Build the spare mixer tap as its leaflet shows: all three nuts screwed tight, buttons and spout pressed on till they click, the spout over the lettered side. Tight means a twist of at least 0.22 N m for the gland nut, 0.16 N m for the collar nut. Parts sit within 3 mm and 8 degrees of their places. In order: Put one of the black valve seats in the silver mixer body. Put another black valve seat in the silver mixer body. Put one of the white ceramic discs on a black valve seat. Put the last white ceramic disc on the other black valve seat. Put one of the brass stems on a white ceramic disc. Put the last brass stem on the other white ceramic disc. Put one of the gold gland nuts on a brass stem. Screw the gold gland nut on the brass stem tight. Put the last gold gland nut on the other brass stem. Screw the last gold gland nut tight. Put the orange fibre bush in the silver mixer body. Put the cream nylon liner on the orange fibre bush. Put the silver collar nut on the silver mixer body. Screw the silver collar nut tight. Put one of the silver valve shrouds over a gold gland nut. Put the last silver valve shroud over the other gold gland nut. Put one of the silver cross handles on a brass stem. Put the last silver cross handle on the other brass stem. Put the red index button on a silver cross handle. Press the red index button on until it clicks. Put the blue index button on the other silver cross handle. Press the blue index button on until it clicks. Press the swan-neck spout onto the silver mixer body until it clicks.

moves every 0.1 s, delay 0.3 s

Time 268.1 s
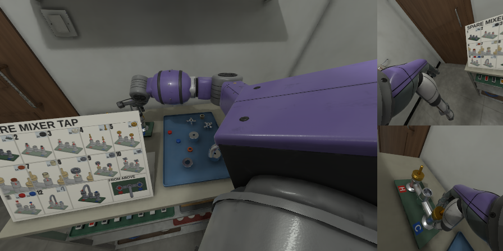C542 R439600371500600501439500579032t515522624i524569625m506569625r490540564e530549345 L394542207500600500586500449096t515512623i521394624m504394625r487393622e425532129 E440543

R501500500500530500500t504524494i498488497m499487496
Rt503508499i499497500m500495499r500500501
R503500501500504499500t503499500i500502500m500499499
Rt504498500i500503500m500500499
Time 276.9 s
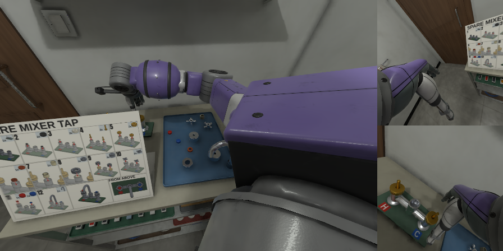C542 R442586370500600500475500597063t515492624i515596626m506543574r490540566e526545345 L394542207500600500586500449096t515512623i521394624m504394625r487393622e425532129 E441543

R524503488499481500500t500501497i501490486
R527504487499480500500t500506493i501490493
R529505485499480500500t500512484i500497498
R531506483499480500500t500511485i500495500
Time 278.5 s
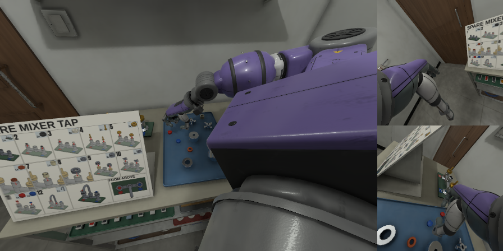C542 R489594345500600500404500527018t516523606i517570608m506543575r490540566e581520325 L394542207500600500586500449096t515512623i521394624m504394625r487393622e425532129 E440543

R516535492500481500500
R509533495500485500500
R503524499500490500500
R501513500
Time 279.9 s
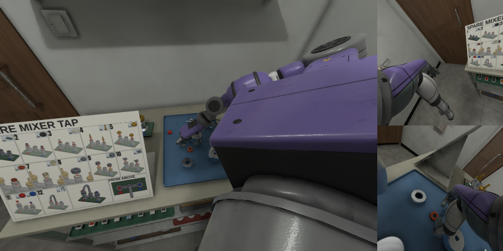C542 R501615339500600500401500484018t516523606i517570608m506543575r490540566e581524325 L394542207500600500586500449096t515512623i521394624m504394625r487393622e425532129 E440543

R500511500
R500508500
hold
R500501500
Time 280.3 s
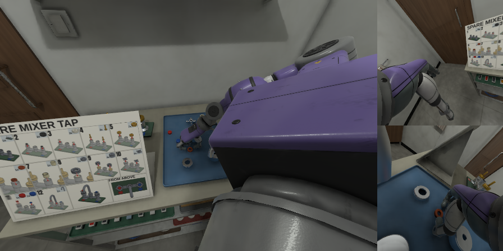C542 R501621338500600500401500484018t516523606i517570608m506543575r490540566e579526328 L394542207500600500586500449096t515512623i521394624m504394625r487393622e425532129 E440543

hold
Rt501504501i501495500
hold
Rt501504500i501495500
Ri500495500
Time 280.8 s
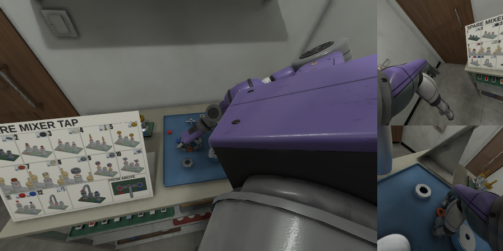C542 R501622338500600500401500484018t516524606i517570608m506543575r490540566e579527328 L394542207500600500586500449096t515512623i521394624m504394625r487393622e425532129 E440543

Rt500502500i500495500
Rt500498500i500499500
Rt500501499i501498498m500500498r500500499
Rm500500497r500500497
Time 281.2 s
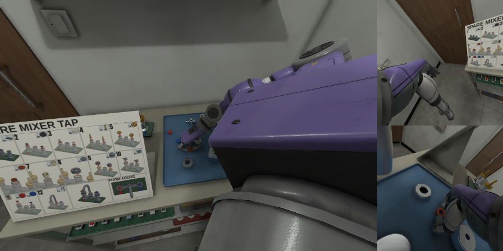C542 R501622338500600500401500484011t517528606i518563608m506543575r490540566e579527328 L394542207500600500586500449096t515512623i521394624m504394625r487393622e425532129 E440543

Rt500504499i500496499m500500497
Rm500500497r500500497
Rm500500497r500500497
Ri501496498m500500497
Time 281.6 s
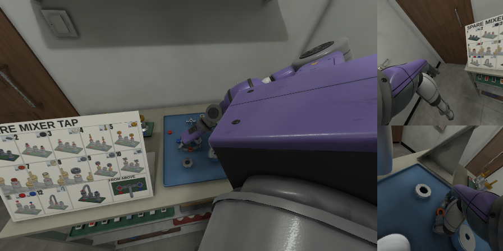C542 R501622338500600500401500484010t517528606i518563607m506543572r490540563e579527328 L394542207500600500586500449096t515512623i521394624m504394625r487393622e425532129 E440543

Rm500500497r500501498
R500498500
R500495500m500501498r500501498
R496487502500501500500
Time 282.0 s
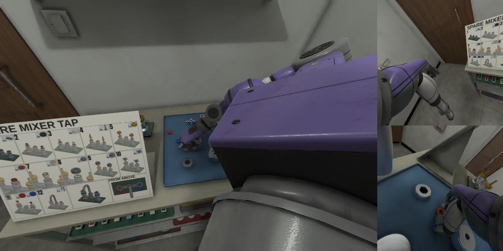C542 R501622339500600500401500484009t517529607i518563608m506543568r490540560e579527328 L394542207500600500586500449096t515512623i521394624m504394625r487393622e425532129 E440543

R490477504500502500500
R480470508500505500500
R467468513500508500500
R458469517500511500500
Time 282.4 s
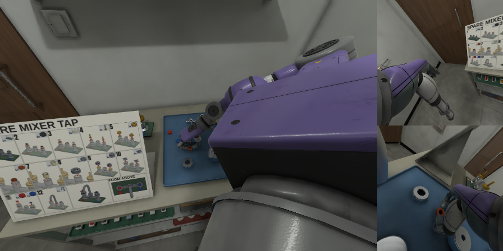C542 R500618339500600500401500485010t518529607i518563608m506544566r490542558e579526327 L394542207500600500586500449096t515512623i521394624m504394625r487393622e425532129 E440543

R455472518500512500500
R453473519500513500500
R452474519500513500500
R452475519500512500500
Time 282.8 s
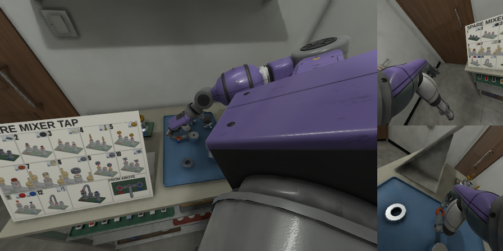C542 R484604345500600500400500499010t518529607i518563608m506544566r490542558e574526331 L394542207500600500586500449096t515512623i521394624m504394625r487393622e425532129 E440543

R452477518500512500500
R451478519500512500500
R451480520501513500500e454514516
R451483520501513501500e452512513
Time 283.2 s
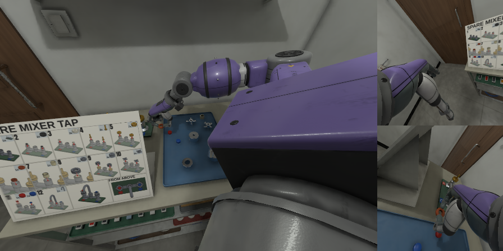C542 R467595352500600500401500514010t518529607i518563608m506544566r490542558e565532337 L394542207500600500586500449096t515512623i521394624m504394625r487393622e425532129 E440543

R450485520501511501500e449511510
R449494519500510500500e445511507
R448504520501510500500
R452517519501510500500
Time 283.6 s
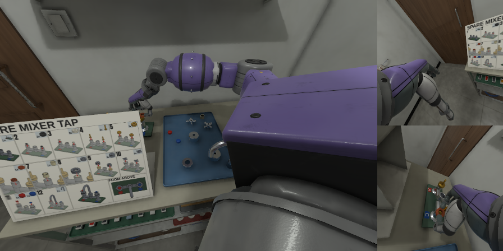C542 R444586361500600500406500534010t518529607i518563608m506544566r490542558e541540345 L394542207500600500586500449096t515512623i521394624m504394625r487393622e425532129 E440543

R460527516501510500500
R473531511501508500500
R486527505501505501500
R496519502501503501500
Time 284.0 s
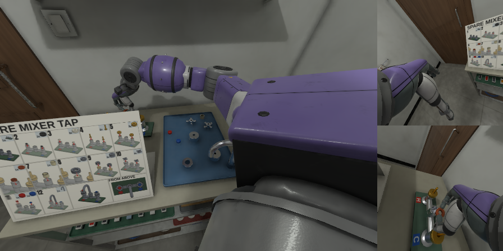C542 R427590368501600499411501545010t518529607i518563608m506544566r490542558e524544345 L394542207500600500586500449096t515512623i521394624m504394625r487393622e425532129 E441543

R500510501
R501504501501500500500
hold
hold
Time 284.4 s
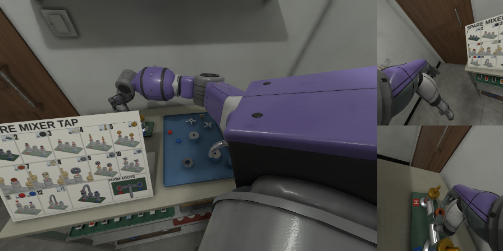C542 R421599370500600499414500552010t518529607i518563608m506544566r490542558e515548343 L394542207500600500586500449096t515512623i521394624m504394625r487393622e425532129 E441543

hold
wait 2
R500501501495500496500
R500503502491500493500
R500504502493500494500
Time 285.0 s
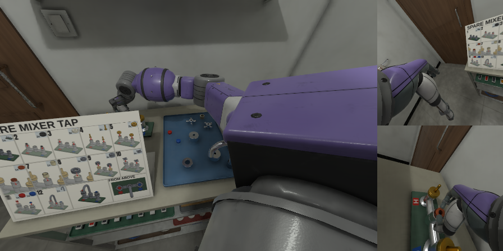C542 R421599370500600500414500551010t518529607i518563608m506544566r490542558e516549343 L394542207500600500586500449096t515512623i521394624m504394625r487393622e425532129 E440543

R500505501i500497499
R500504500t500501500i500499500
Rt500499500i500501500
Rt500498500i500502500
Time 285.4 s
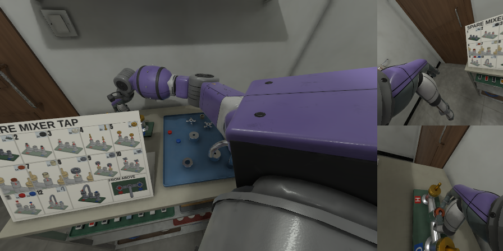C542 R421601371507599491415511551010t518529607i518563608m506544566r490542558e511548343 L394542207500600500586500449096t515512623i521394624m504394625r487393622e425532129 E441543

Rt500497500i500503500
Rt500497500i500504501
Ri499505501
Ri499505502
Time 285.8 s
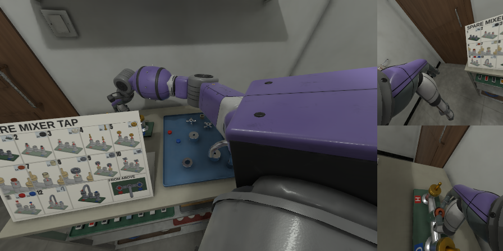C542 R421601371507599491415511551012t518527607i518564607m506544566r490542558e511549342 L394542207500600500586500449096t515512623i521394624m504394625r487393622e425532129 E441543

Ri499505502
R501500500
R501499500m500500501r500500501
R500497500i500499499m500499504r500499504
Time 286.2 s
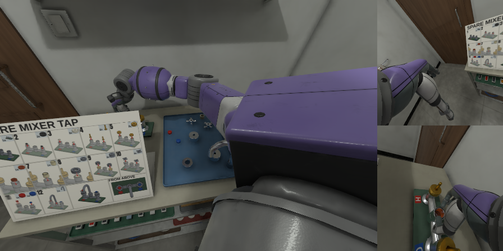C542 R421601371507599492415511551016t518525607i517568608m506544566r490542558e511549342 L394542207500600500586500449096t515512623i521394624m504394625r487393622e425532129 E440543

Rm500500506r500499505
Rt499500499m500500506r500499505
R500499500r500500504
hold
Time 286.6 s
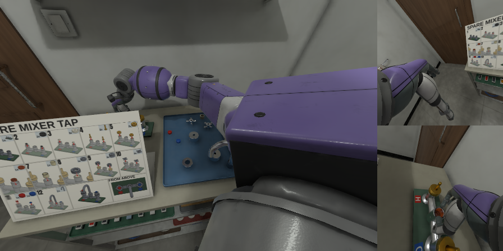C542 R421601371507599492415511551017t518525607i517569608m506544569r490541561e511549342 L394542207500600500586500449096t515512623i521394624m504394625r487393622e425532129 E440543

Rm500500501
hold
hold
R503487501t500498500i500502500
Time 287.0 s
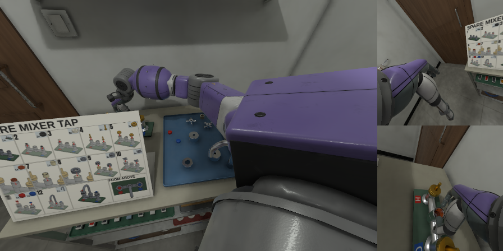C542 R421600371507599492415511551016t517525606i517569608m506544574r490541566e511548342 L394542207500600500586500449096t515512623i521394624m504394625r487393622e425532129 E440543

R509474503500501500500
R523466506501503501500
R538469510501504501500e538483508
R549476513501504501500
R553484514501503500500
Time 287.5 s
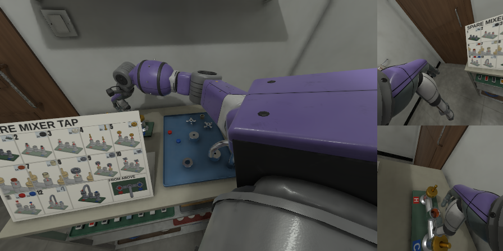C542 R426592372507599492416510553019t517523606i517571608m506544574r490541566e516545344 L394542207500600500586500449096t515512623i521394624m504394625r487393622e425532129 E440543

R555494514501503500500
R555501515500503500500
R556507515501504501500
R556510515501504501500
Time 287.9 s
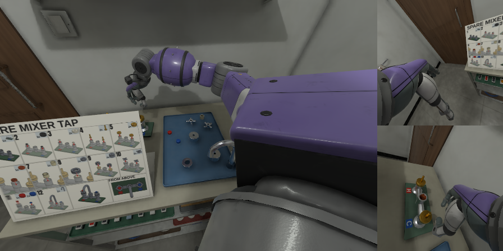C542 R444585377505600494418508556019t517523606i517571608m506544574r490541566e531541346 L394542207500600500586500449096t515512623i521394624m504394625r487393622e425532129 E440543

R556513514501504501500
R554514514501504501500
R554516514501504501500
R554517515501504500500
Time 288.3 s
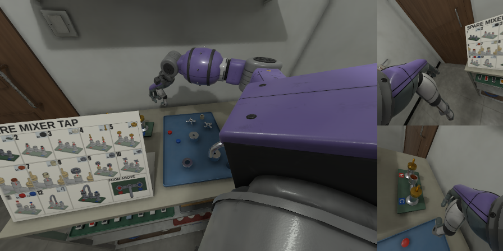C542 R469589384503600496421505562019t517523606i517571608m506544574r490541566e556536341 L394542207500600501586500449096t515512623i521394624m504394625r487393622e425532129 E440543

R554518514501504500500
R553519514501504501500e525489484
R553520514502505501500
R552521514502505501500
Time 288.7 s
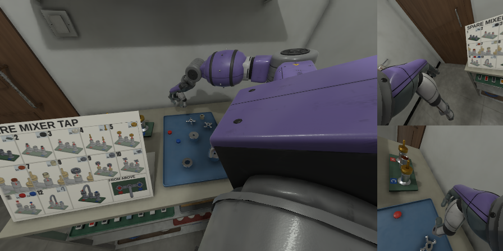C542 R489594389502600497424504565019t517523606i517571608m506544574r490541566e567531336 L394542207500600501586500449096t515512623i521394624m504394625r487393622e425532129 E440543

R550524513501504501500
R543526512
R529525508501502500500
R514521504
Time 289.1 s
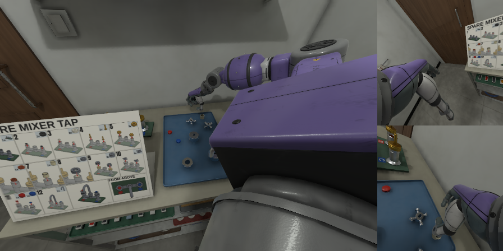C542 R511602395501600499429501570019t517523606i517571608m506544574r490541566e576526330 L394542207500600501586500449096t515512623i521394624m504394625r487393622e425532129 E441543

R504513501
R501505500
R500501500
hold
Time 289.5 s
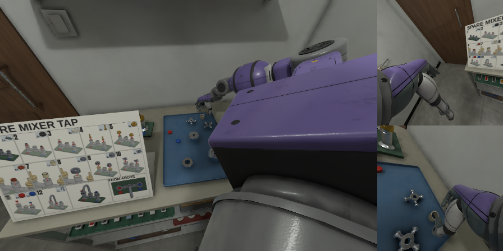C542 R521612397500600500431500572019t517523606i517571608m506544574r490541566e577526329 L394542207500600500586500449096t515512623i521394624m504394625r487393622e425532129 E440543

hold
R499507499
R498513499
R498515499
R499513500
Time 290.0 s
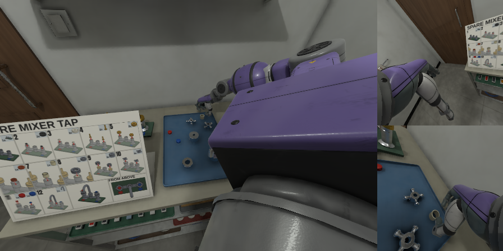C542 R521613397500600500431500572019t517523606i517571608m506544574r490541566e577527330 L394542207500600500586500449096t515512623i521394624m504394625r487393622e425532129 E440543

R499511500
R500508500
R500504500
hold
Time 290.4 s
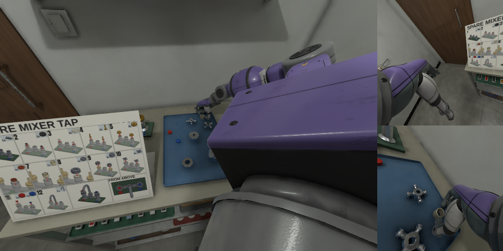C542 R520618397500600500430500572019t517523606i517571608m506544574r490541566e575529331 L394542207500600500586500449096t515512623i521394624m504394625r487393622e425532129 E440543

hold
Rt500502500i500497500
Rt500505500i500495500
Ri500495500
Ri501495500
Ri501495500
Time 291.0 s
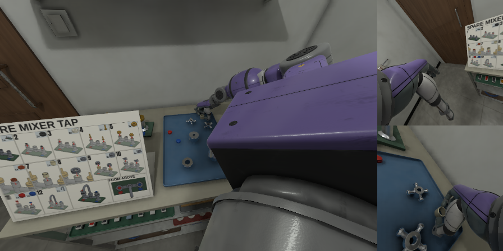C542 R520620397500600500430500572017t517524606i517569608m506544574r490541566e574529332 L394542207500600500586500449096t515512623i521394624m504394625r487393622e425532129 E440543

Rt500499500i500499500
Rt500500499i500498498m500500499
Rt500502499i500497498m500500497r500500497
hold
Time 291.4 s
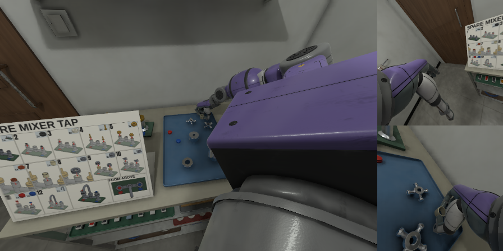C542 R520620397500600500430500572012t517527606i518564608m506544574r490541566e574529332 L394542207500600500586500449096t515512623i521394624m504394625r487393622e425532129 E440543

Rt501503499i501496499m500500497r500500497
Rt501503499m500500497r500500497
Rm500500497
Rm500500497r500500497
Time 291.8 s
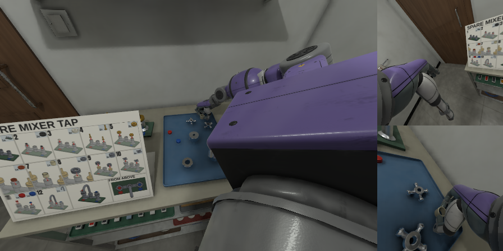C542 R520620397500600500430500572011t517528606i518564607m506544571r490541563e574529332 L394542207500600500586500449096t515512623i521394624m504394625r487393622e425532129 E440543

Rm500500497
R500496500
R499490500m500501498r500501499
R492481498
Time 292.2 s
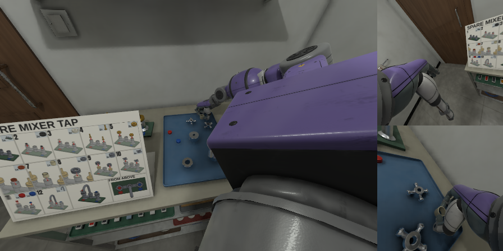C542 R520620397500600500430500572010t518529606i518564608m506544568r490541560e574529332 L394542207500600500586500449096t515512623i521394624m504394625r487393622e425532129 E440543

R483473495
R469470492r499501499
R457471489
R451474487
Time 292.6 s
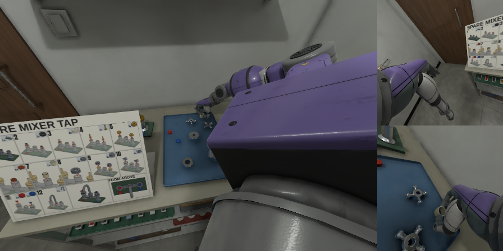C542 R519616397500600500430500572011t518529606i518564608m506545565r490542558e575528331 L394542207500600500586500449096t515512623i521394624m504394625r487393622e425532129 E441543

R449475487
R449476487
R449477486
R448478486
